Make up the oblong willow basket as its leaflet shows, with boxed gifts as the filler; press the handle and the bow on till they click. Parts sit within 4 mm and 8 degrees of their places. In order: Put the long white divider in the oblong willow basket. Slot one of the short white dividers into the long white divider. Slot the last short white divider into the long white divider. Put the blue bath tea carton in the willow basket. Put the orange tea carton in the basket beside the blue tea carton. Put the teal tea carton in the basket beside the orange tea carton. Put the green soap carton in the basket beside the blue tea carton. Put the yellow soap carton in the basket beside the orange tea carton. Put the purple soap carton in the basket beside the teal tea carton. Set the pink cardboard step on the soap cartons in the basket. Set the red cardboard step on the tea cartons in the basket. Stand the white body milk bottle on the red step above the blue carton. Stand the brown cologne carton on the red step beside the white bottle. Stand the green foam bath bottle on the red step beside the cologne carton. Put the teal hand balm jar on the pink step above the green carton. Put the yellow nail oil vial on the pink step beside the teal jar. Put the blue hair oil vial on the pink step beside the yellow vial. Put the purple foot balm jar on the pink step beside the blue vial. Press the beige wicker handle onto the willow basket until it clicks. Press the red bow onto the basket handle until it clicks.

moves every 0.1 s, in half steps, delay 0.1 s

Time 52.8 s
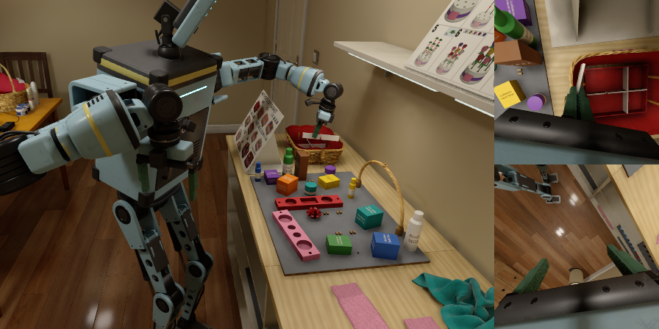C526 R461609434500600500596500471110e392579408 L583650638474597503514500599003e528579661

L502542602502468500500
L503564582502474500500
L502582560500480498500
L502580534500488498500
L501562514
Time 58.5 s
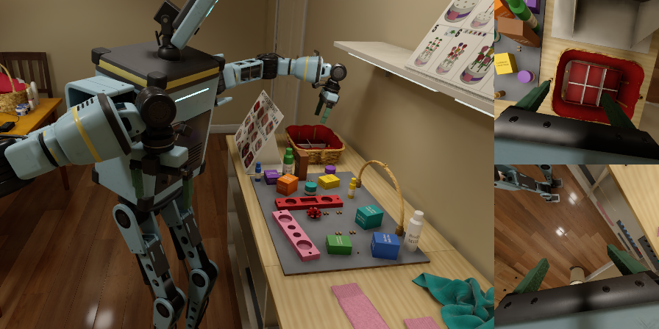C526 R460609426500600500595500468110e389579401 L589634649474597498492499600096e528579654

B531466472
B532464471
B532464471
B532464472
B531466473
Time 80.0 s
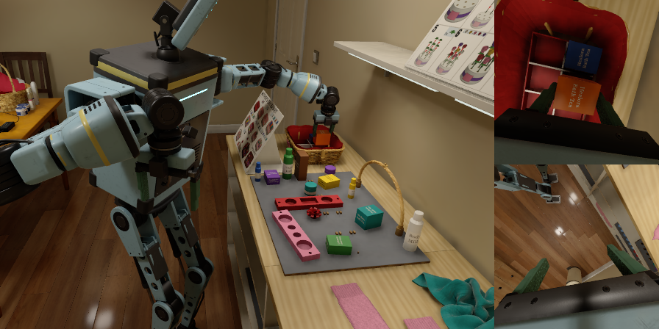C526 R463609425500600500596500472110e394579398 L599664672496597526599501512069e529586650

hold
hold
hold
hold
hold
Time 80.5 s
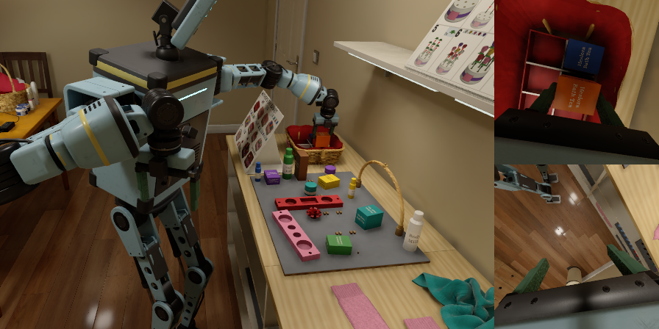C526 R463609425500600500596500472110e394579398 L599665672497597526599500512069e529586650

L500504500
L502510500
L502526500
L500538500
L498536500
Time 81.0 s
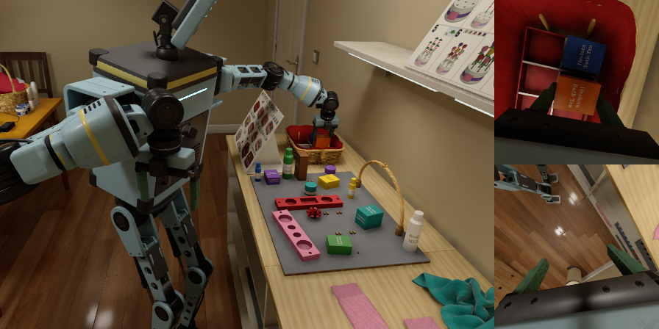C526 R463609425500600500596500472110e394579398 L600668672497597526599500512069e530587648

L500524500
L500512500
hold
hold
hold
L500502500498500500510
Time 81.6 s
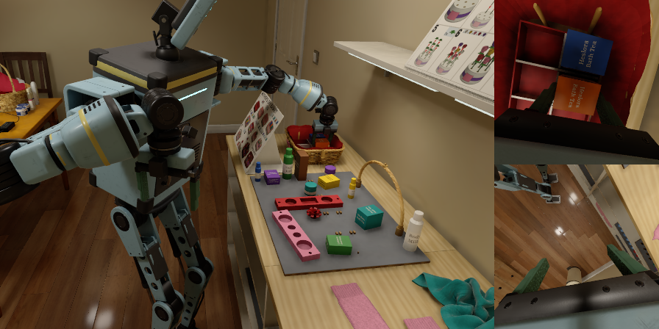C526 R463609425500600500596500472110e394579398 L599674672497596526599500512069e532590647

hold
L500500500
hold
hold
hold
L500478500
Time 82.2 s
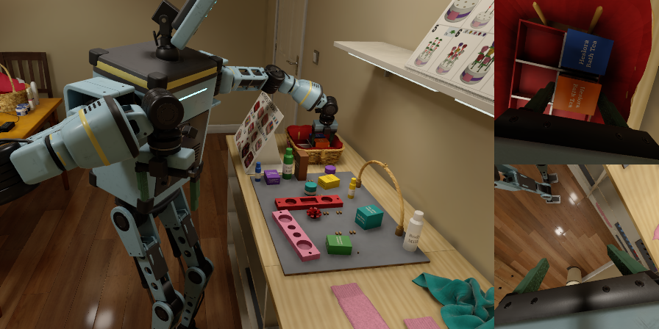C526 R463609425500600500596500472110e394579398 L599674672497597525599500512079e532590647

L500456498
L501436490
L500428472498500500505
L496436436492496499500
L495452401488494499500
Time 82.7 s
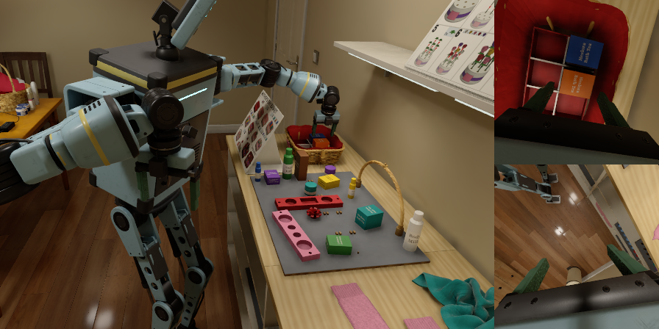C526 R463609425500600500596500472110e394579398 L599660668497597524599500512084e528585651

L494472381486494499497
L494490373484494499500e506488494
L495500371482494499500
L495502371482492497500
L493502371482492497500
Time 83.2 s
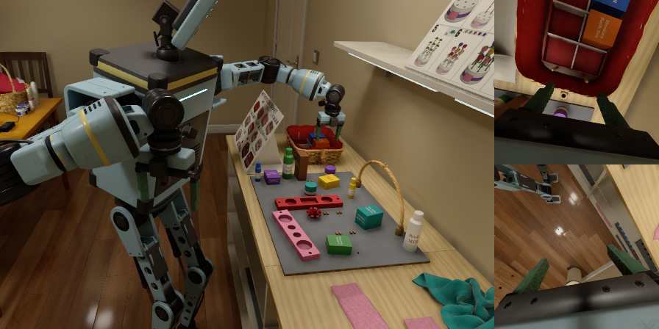C526 R463609425500600500596500472110e395579398 L598655635498599510598500518081e528581652

L493502371484494499500
L495500371484494497500
L495500369482494497500e528494468
L495502371482494497500
L494500373484494497500
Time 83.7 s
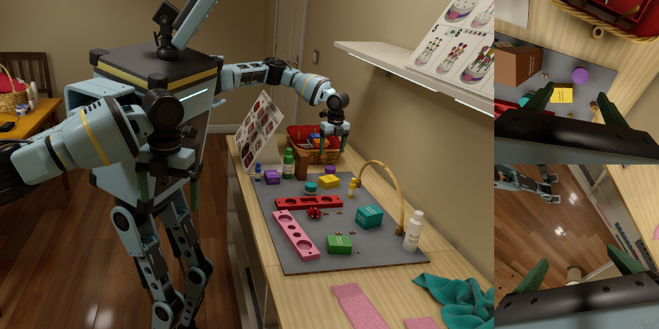C526 R463609425500600500596500472110e394579398 L597655600501600495597500524081e533581645

L495500371484492497500
L499500372484492495500
L505500372484494495500e532500444
L513498373482494495500e534500434
L524498375482494495500e535506426
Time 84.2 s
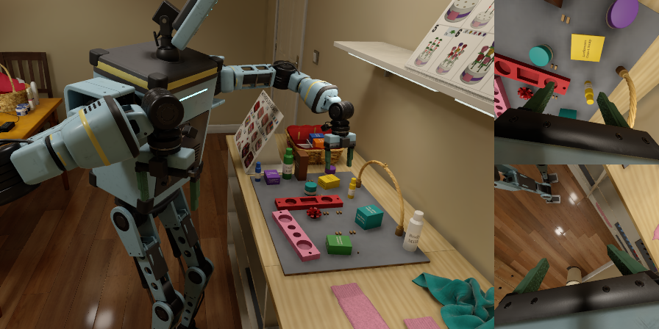C526 R463609425500600500596500472110e394579398 L596655569506598483595500530081e542582632

L534506380484494495500e534514416
L544510383484494495500e530520410
L550514383484492493500e525524401
L550524387486492493500e517532397
L549518391486494493500e509532396
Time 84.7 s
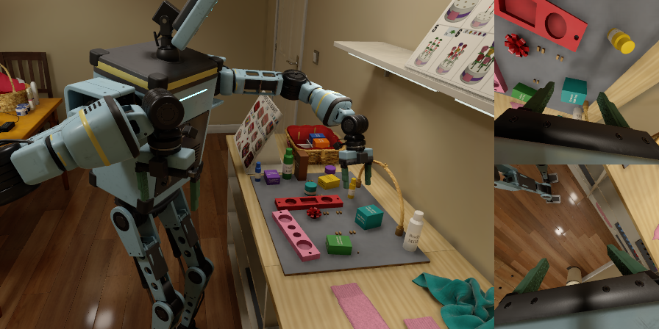C526 R463609425500600500596500472110e395579398 L608658533512594468593501537081e551586609

L538518414488496495500e502530414
L526512442490496495500e496522438
L516504473e496510470
hold
hold
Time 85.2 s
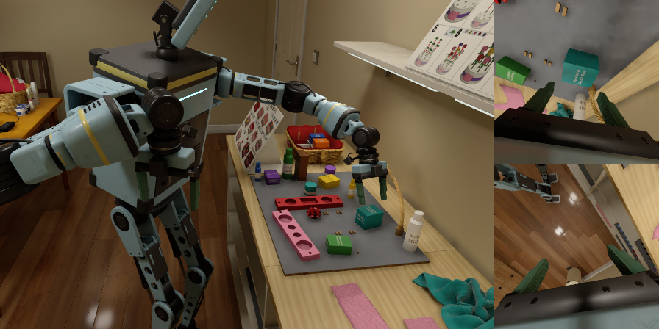C526 R463609424500600500596500472110e394579398 L615660516516591461592501539081e551592588

hold
L502500500
hold
hold
L500512500
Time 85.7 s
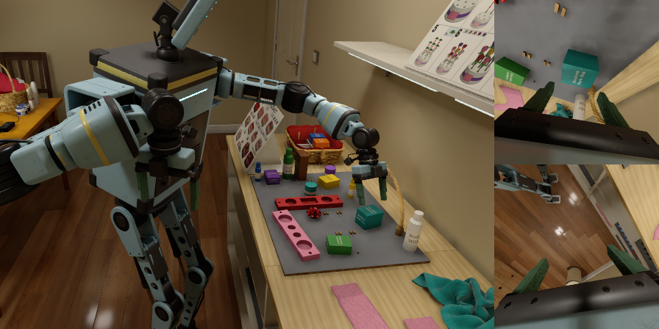C526 R463609425500600500596500472110e394579398 L615661516516591461592500540081e551593588

L498528500500502500500
L498544500
L500548500
L500542498
L500530500
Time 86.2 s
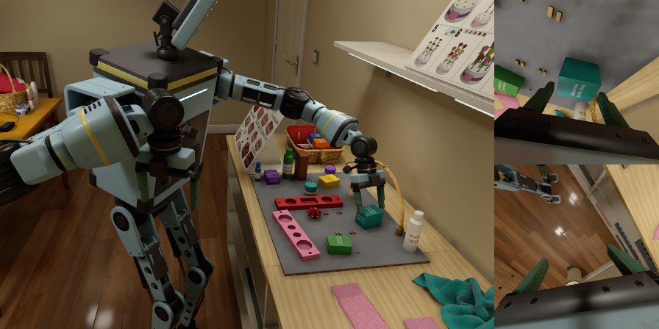C526 R463609425500600500596500472110e394579398 L615670516516591461592500539081e550598586

L500518500
L500506500
hold
L500500500500500500485
hold
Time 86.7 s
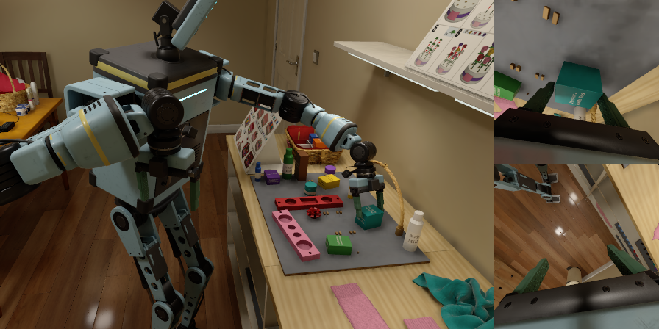C526 R463609425500600500596500472110e394579398 L615673516516591461592500539079e550600584

hold
hold
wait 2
L500480502
L500456502
L502434500
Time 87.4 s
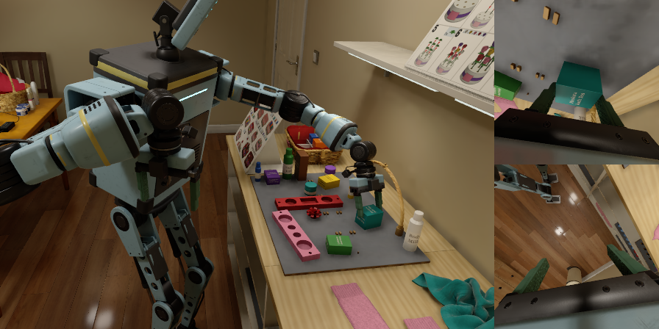C526 R463609425500600500596500472110e394579398 L615672516516591461592500539069e550600585

L498430504500496500500e508452525
L491436521500486500500e509448547
L485450543500474500500e505450571
L475460569500458500500
L466462586500446500500
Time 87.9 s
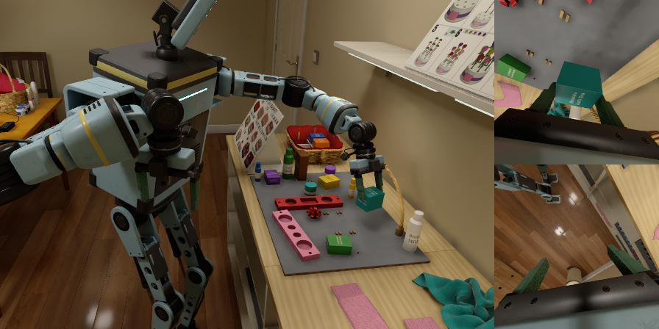C526 R463609424500600500596500472110e394579398 L613656521520591463588500548069e552587596

L459460597500438502500
L457462605500434502500
L462470614500430500500
L466484618500430500500
L478494621502430502500e467492568
